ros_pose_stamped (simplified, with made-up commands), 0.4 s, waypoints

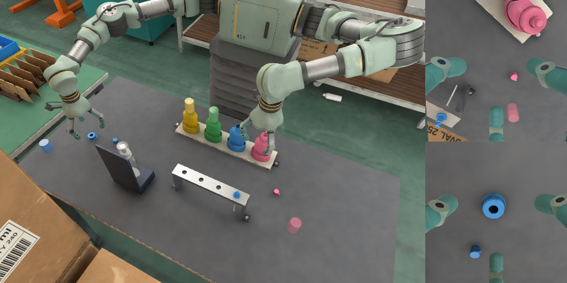R 599 -457 66, 0 0 -100, -100 -8 0, 90, tips 0 -53 147, 46 26 147, -46 27 147. L 463 183 195, 0 0 -100, -94 33 0, 71, tips 0 44 146, 38 -22 147, -38 -22 146. Base. Camera 1012 274 861, -56 -26 -79, -44 90 1
right_pose: {position: {x: 0.5987, y: -0.4574, z: 0.0657}, orientation: {x: 0.734, y: -0.680, z: 0.000, w: 0.002}}
right_gripper: {position: 0.0904}
right_thumb: {thumb_x: 0.0000, thumb_y: -0.0532, thumb_z: 0.1469}
right_index: {index_x: 0.0462, index_y: 0.0265, index_z: 0.1467}
right_middle: {middle_x: -0.0459, middle_y: 0.0266, middle_z: 0.1469}
left_pose: {position: {x: 0.4629, y: 0.1828, z: 0.1946}, orientation: {x: 0.579, y: -0.816, z: 0.001, w: 0.002}}
left_gripper: {position: 0.0712}
left_thumb: {thumb_x: 0.0000, thumb_y: 0.0439, thumb_z: 0.1463}
left_index: {index_x: 0.0376, index_y: -0.0221, index_z: 0.1466}
left_middle: {middle_x: -0.0376, middle_y: -0.0215, middle_z: 0.1461}
base: {forward: 0.0000, left: 0.0000, turn_left: 0.000}

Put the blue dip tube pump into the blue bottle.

right_pose: {position: {x: 0.5994, y: -0.4576, z: 0.0651}, orientation: {x: 0.734, y: -0.680, z: 0.000, w: 0.002}}
right_gripper: {position: 0.0905}
right_thumb: {thumb_x: 0.0000, thumb_y: -0.0533, thumb_z: 0.1471}
right_index: {index_x: 0.0458, index_y: 0.0264, index_z: 0.1467}
right_middle: {middle_x: -0.0463, middle_y: 0.0267, middle_z: 0.1469}
left_pose: {position: {x: 0.5933, y: 0.1849, z: 0.1886}, orientation: {x: 0.822, y: -0.569, z: 0.001, w: -0.001}}
left_thumb: {thumb_x: 0.0000, thumb_y: 0.0445, thumb_z: 0.1460}
left_index: {index_x: 0.0375, index_y: -0.0230, index_z: 0.1465}
left_middle: {middle_x: -0.0372, middle_y: -0.0224, middle_z: 0.1461}
base: {forward: 0.0000, left: 0.0001, turn_left: 0.000}
